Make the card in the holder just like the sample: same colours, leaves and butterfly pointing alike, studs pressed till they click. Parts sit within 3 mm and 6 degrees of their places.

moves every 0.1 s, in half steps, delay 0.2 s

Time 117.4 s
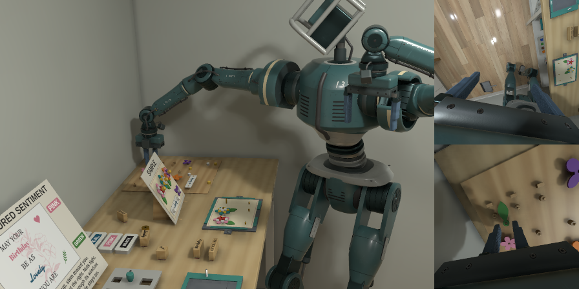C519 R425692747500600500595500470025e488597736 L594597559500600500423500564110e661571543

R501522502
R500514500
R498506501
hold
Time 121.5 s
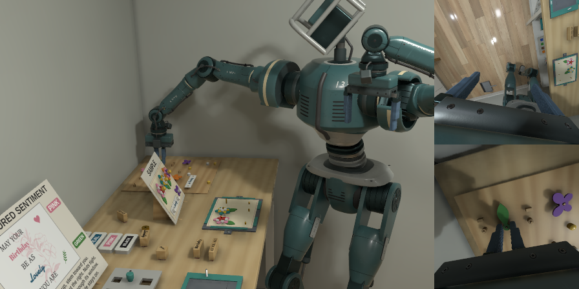C519 R435694752500600500599500483015e490589738 L594597559500600500423500564110e661571543

hold
R500484500
R502468499500496500500
R502462499500484500500
R503464497499472498500
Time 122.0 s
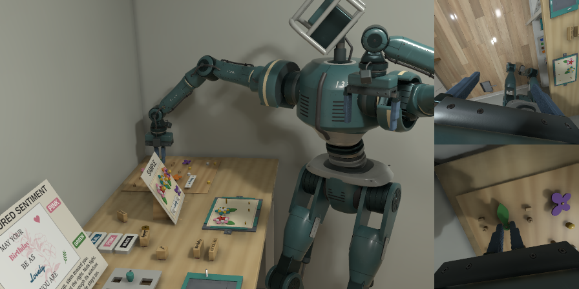C519 R434692752500600501599500484014e491588738 L594597559500600500423500564110e661571543

R507470488499464498500
R512474478500462500500
R518480470500460500500
R521486465499460498500e517474508
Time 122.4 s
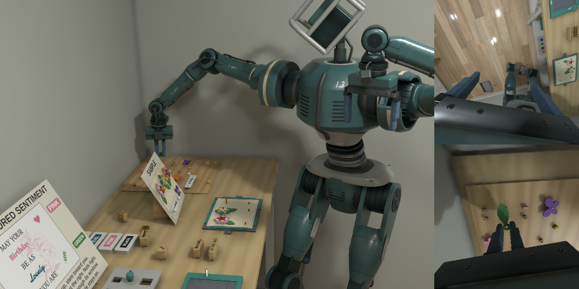C519 R436684751500600500600500505014e493582739 L594597559500600500423500564110e661571543

R520492463499460498500
R520496463500462500500
R520498463500462500500
R522498462499462498500
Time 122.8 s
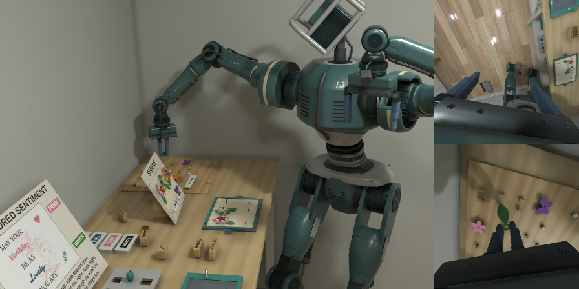C519 R440681743500600500594500534014e496576740 L594597559500600500423500564110e661571543

R522500462499460498500
R522502462500460500500
R522500462500462500500
R520500463500462500500
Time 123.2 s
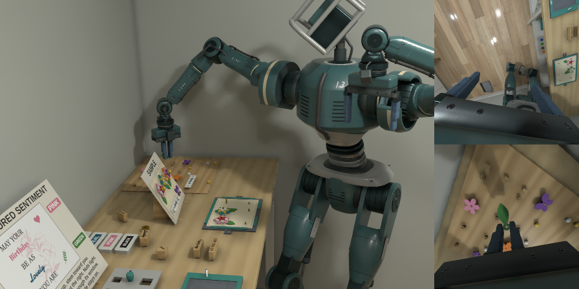C519 R444681736500600500582500557014e497572740 L594597559500600500423500564110e661571543

R520502463500460500500
R520502463500462500500
R522500462501462498500
R522500462501462498500e505496503
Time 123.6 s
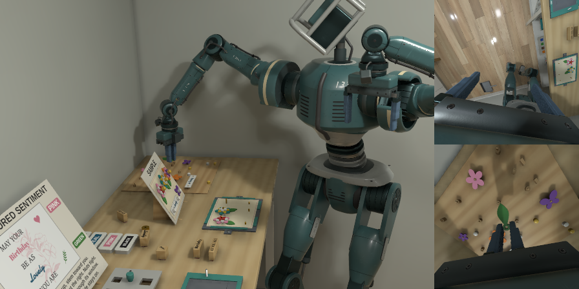C519 R449681727500600500560501580014e498569739 L594597559500600500423500564110e661571543

R522500462500460500500
R522502462500460500500
R522502460500462500500
R520502461499462498500
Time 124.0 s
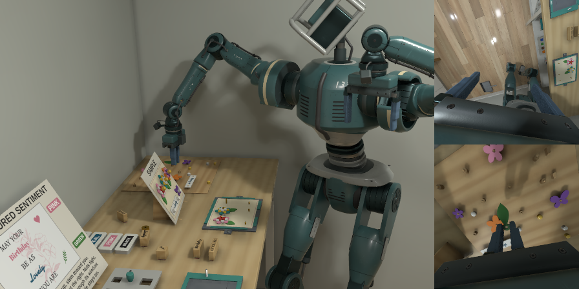C519 R454681719500600500534500594014e499568740 L594597559500600500423500564110e661571543

R520500463499462498500
R522500462500460500500
R522500462500460500500
R522500462500462500500
